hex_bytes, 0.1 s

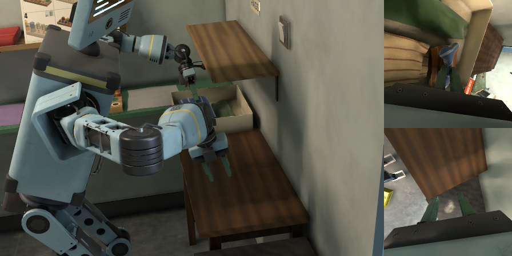R 20 824 1315, 27 96 3, 96 -27 -3, 44. L -51 888 2033, 23 79 -56, 9 -59 -80, 11. Base. Camera 994, -3 45 89, 100 8 0

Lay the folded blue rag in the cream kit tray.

8008008008008008009928017968058247E6814F34800800800
